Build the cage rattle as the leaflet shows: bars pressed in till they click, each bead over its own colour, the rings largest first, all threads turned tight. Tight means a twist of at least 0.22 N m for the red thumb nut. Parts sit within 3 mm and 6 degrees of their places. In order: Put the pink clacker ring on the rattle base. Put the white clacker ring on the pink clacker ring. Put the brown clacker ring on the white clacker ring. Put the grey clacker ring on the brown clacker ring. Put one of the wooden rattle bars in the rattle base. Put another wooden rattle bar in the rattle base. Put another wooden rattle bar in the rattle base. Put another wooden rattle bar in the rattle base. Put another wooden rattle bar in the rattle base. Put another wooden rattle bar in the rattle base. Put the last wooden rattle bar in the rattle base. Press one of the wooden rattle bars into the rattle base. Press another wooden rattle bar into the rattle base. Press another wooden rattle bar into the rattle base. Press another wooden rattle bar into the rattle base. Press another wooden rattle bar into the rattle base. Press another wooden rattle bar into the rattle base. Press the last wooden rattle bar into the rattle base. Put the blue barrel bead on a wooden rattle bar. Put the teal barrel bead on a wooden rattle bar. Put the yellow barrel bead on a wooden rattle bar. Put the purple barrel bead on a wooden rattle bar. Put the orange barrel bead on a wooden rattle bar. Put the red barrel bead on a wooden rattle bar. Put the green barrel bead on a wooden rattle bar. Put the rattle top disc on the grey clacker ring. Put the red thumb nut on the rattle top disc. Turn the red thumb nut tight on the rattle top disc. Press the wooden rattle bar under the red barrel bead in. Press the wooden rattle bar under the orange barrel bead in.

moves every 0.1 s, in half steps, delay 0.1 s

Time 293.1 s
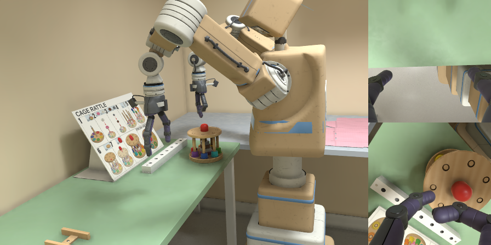C514 R516577604500600500536500407000t500500646i500511608e560490633 L477572483500600500538500593105t500561646i500439647e501488435

R578480597500458500500
R581482603500456500500
R579482602501456499500
R572484592501460499500e586502542
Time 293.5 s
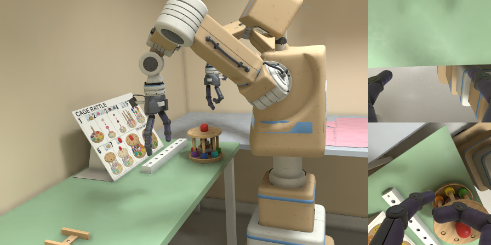C514 R532574624499600500562500422000t500500646i500511608e580490648 L477572483500600500538500593105t500561646i500439647e501488435

R560486573501468499500
R536490543501480499500
R514494514
hold
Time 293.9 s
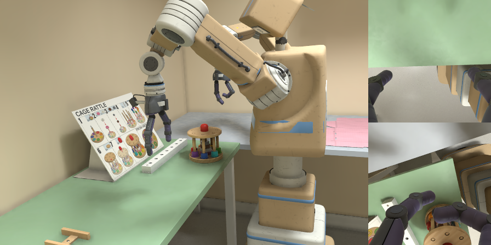C514 R540572634499600499574500433000t500500646i500511608e590491652 L477572483500600500538500593105t500561646i500439647e501488436

R501498499
hold
Rt500490504i500503511
Rt500465508i500520531
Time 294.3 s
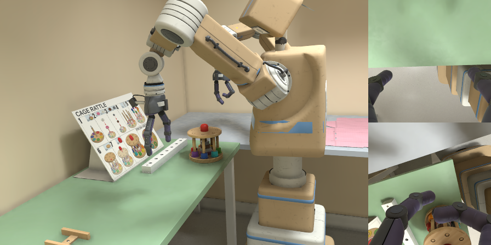C514 R540572634500600500574500432000t500497647i500512611e590491652 L477572483500600500538500593105t500561646i500439647e501488436

Rt500446504i500546537
Rt500441495i500555524
Rt500460492i500538508
Rt500480494i500521499
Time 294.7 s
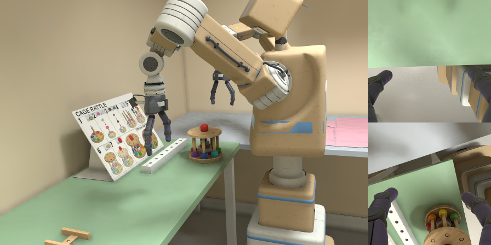C514 R540572634500600500574500432117t500432648i500566648e590491652 L477572483500600500538500593105t500561646i500439647e501488436

hold
hold
hold
hold
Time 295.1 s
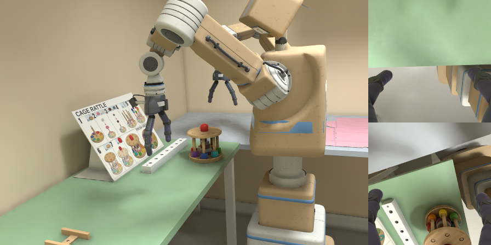C514 R540572634500600500574500432126t500426646i500574647e590491652 L477572483500600500538500593105t500561646i500439647e501488436

hold
hold
hold
hold
